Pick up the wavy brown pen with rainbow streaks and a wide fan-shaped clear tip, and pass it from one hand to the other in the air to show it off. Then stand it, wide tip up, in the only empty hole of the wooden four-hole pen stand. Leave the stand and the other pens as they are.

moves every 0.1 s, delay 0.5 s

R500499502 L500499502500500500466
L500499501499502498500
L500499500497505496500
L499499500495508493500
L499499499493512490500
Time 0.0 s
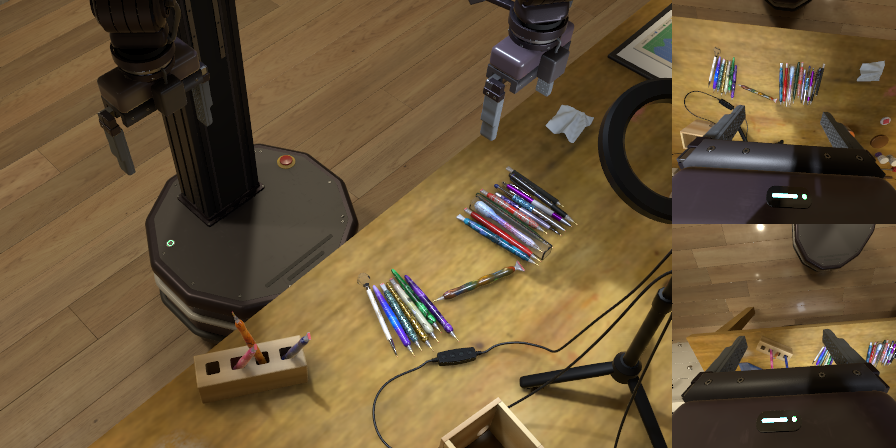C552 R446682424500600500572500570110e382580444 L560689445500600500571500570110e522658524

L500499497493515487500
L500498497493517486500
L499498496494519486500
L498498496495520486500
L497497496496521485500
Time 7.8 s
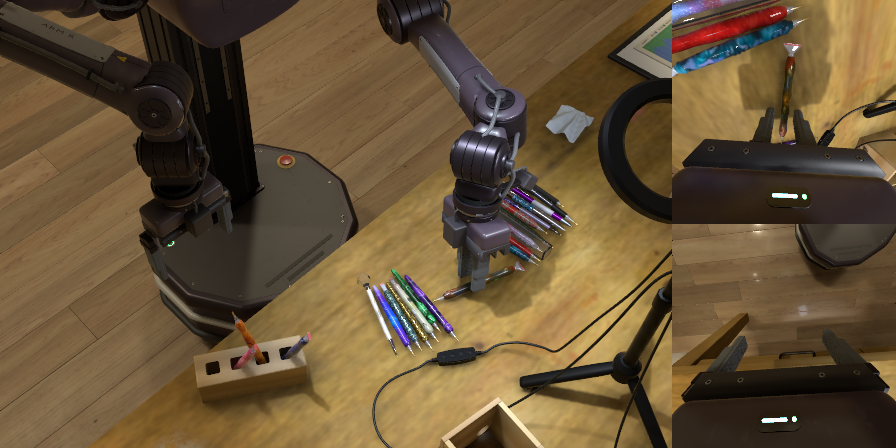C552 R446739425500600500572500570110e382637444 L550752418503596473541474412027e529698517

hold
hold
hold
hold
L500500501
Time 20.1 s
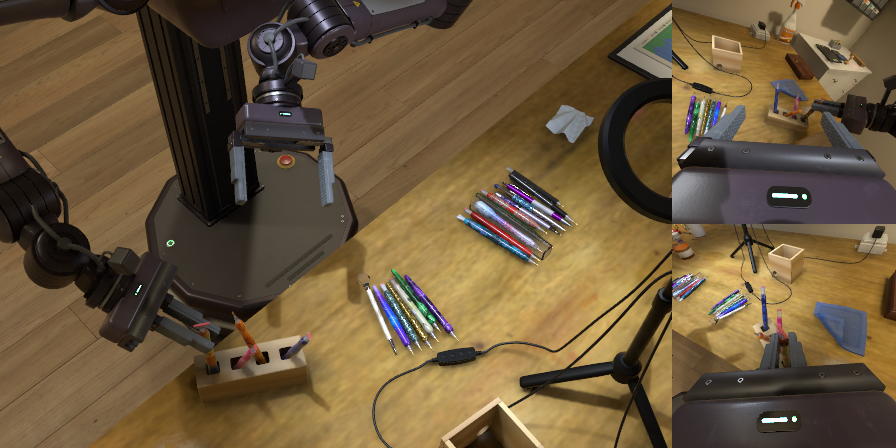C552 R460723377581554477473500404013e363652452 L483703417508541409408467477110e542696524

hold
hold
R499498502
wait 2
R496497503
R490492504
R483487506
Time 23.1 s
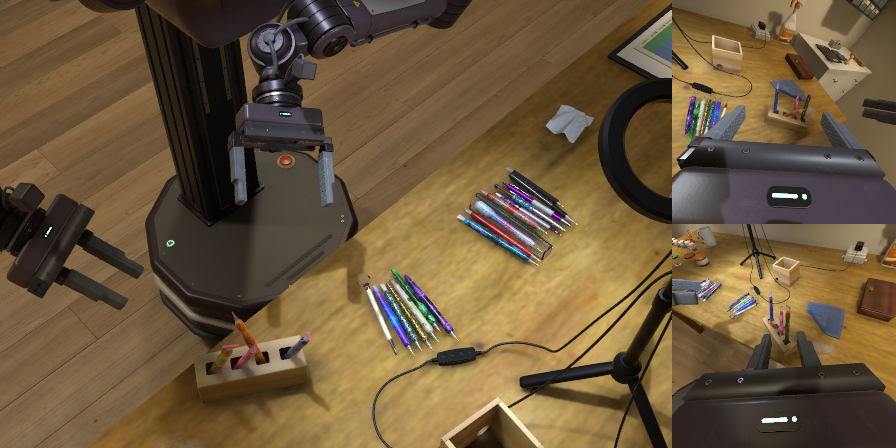C552 R438701383581554478473500404037e359634471 L483703417508541409408467477110e542696524

done
